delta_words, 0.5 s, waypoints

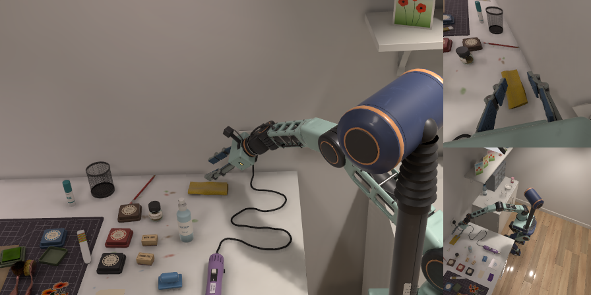R -111 1076 1562, -68 63 38, 20 -35 92, 55. Camera 1176, -4 54 84, 100 8 0

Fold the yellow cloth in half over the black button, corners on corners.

R right 28 up 29 near 36 tipaway 0 open 5
